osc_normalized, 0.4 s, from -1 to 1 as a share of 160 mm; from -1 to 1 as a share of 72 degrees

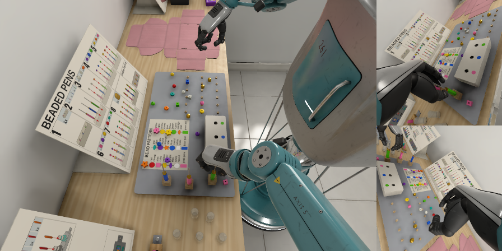R 388 -209 212, 0 0 -100, 87 50 0, 15, tips 17 26 106, 17 68 108, 6 44 74. L 377 180 115, 1 0 -100, -86 51 -1, 20, tips 15 -30 124, 24 -64 126, 6 -64 125. Base. Camera 438 398 660, 2 -55 -84, -100 -3 -1

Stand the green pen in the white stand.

[0.000, 0.000, 0.000, 0.000, 0.000, 0.000, 0.68, 0.000, 0.000, 0.000, 0.000, 0.000, 0.000, 0.000, 0.000, 0.000, 0.001, -0.001, -0.131, 0.000, 0.001, 0.007, 0.58, 0.000, 0.000, 0.000, 0.000, 0.000, 0.000, 0.000, 0.000, 0.000, 0.000, 0.000, 0.000]
